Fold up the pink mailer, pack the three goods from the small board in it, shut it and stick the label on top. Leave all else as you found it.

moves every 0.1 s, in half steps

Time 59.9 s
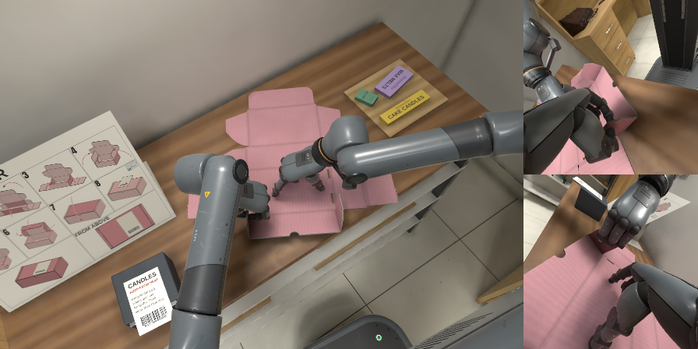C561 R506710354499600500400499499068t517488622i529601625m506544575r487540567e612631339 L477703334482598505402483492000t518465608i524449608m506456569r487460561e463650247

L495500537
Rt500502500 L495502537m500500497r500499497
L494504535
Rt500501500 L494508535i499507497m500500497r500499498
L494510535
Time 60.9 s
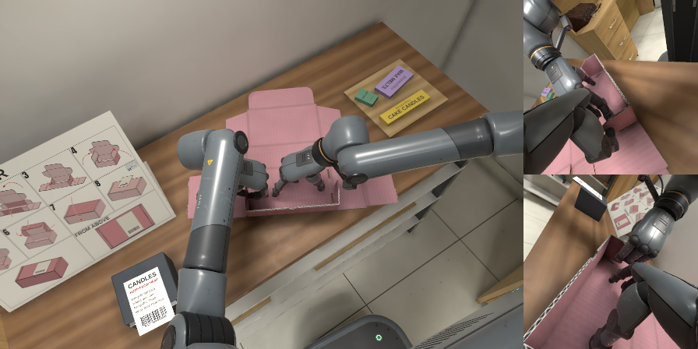C561 R506711354499600500400499500068t517489621i529601625m506544575r487540567e612632339 L476706349482598505402483492000t518465607i524450609m506455564r486457556e466646261

L496518517
L496516512
Rt500502501 L495514508
hold
hold
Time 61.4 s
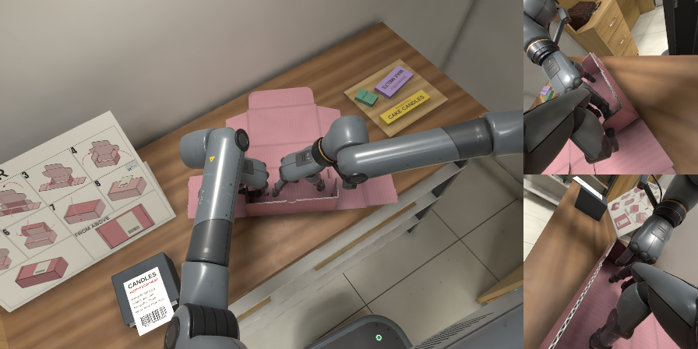C561 R506710354500600500400500500066t518490622i529602625m506544575r487540567e612631339 L476708351482598506402483492000t517466607i524450608m506455564r486457556e467646264

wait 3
Lt500494497i499505497
Lt500498499i500502499
Lt500501500i500499500
Lt500501500
Lt500502500i500498500
Lt500503500i500497500
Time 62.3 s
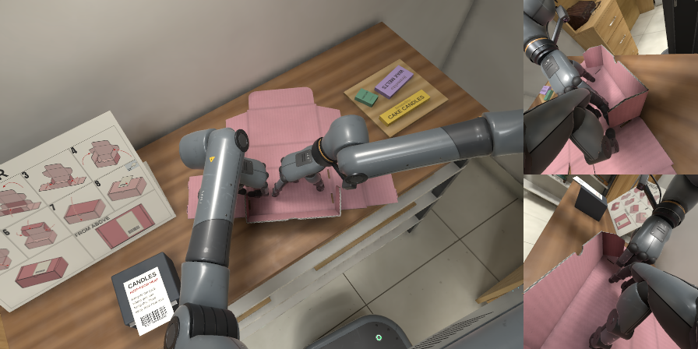C561 R506710354500600500400500499066t518490622i529602625m506544575r487540567e612631339 L476709351482598506402482492000t517467607i524449608m506455564r486457556e467646264

Rt499502500 Lt500506500i501490500m500501504r500501503
Lt500510500i501485500m500500506r500502506
Lt500513501i501482501m500500506r500502508
Lt500514503i501484501m500500506r500501506
Lt500509501m500501505r500500504
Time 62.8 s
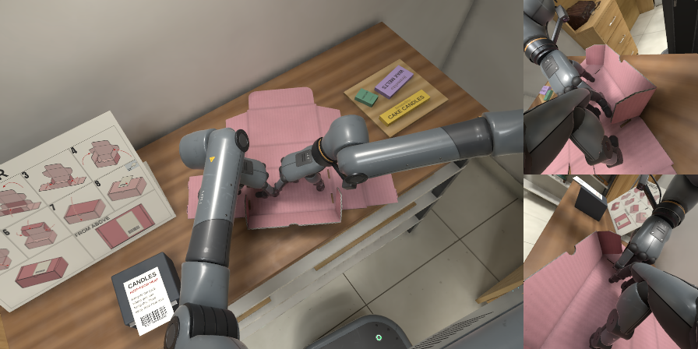C561 R506710354500600500400500500066t517491622i529602625m506544575r487540567e612631339 L476709351482598506402482492024t517482609i526428609m506455571r487460564e467646264

Lt500503499m500501504
Lt500499498
Li500498500r500500501
L499500503
L499498506i500499499
L499496510i500499499
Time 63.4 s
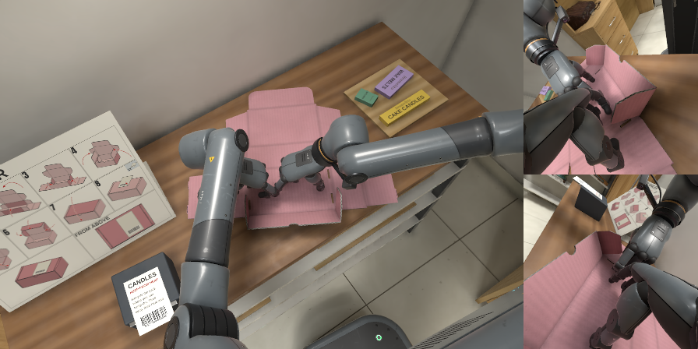C561 R506710354500600500400500500066t517491622i529602625m506544575r487540567e612631339 L476709351482598506402482493028t517484608i527423609m506456574r487459566e467646264

L499494520
L496488531500498496500
Rt499501500 L488468529496494486500
L474444519493490478500
L458430501495486477500
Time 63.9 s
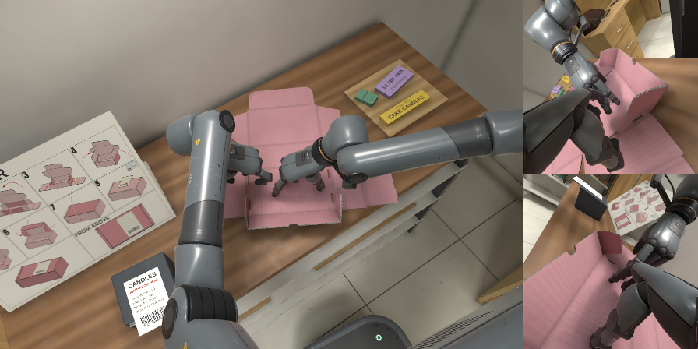C561 R506710354500600500400500500066t517491622i529602625m506544575r487540567e612631339 L473701356491600503401491489028t517484608i527422608m506456575r487459567e466641270

R508518497 L450422485497480481500i500501500
R512490500500498493500 L444420472502476489500
R513458501500498496500 L443420463505474497500
R508430505502498499500t500497501i499496501 L445420459506472498500e474512441
R507420503501498502500t500496500i501510498 L449424462504472500500
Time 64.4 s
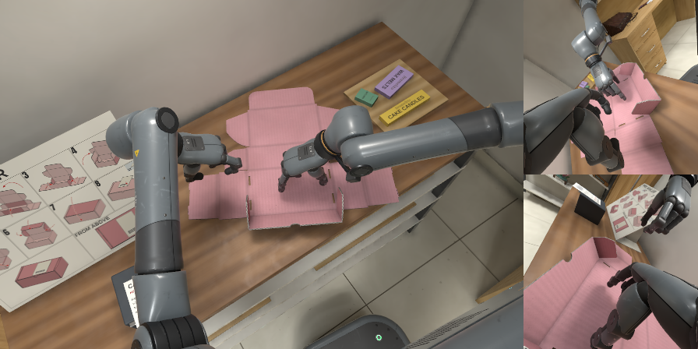C561 R508702354501600500400501499060t516491622i528591627m506544575r487540567e616627341 L459679349500600506406502467028t517484608i527423608m506456575r487459567e457642257

R507420503499500503500i501513497 L469454475503484501500
R506426501498506504500i501511497
R504450495498518504500 L498502501
R502474489498530504500
R501490483498534504500i500501500e514526481
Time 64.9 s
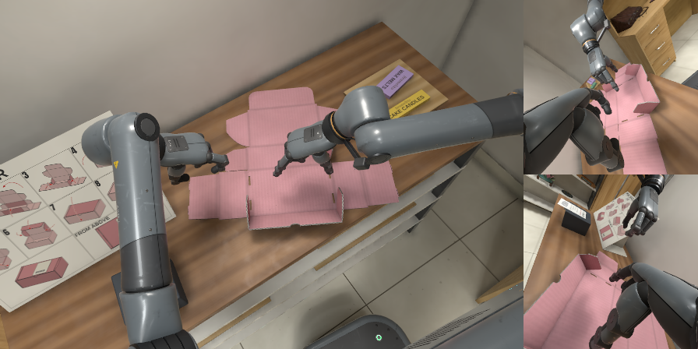C561 R509686353497600499401497511070t516488622i529605624m506544575r487540567e623624341 L455673346499600507408502460028t517484608i527423608m506456575r487459567e455642253

R499494479498534504500
R499498479498536504500
R497500481496536505500
R498504482497534502500
R498504482497534502500
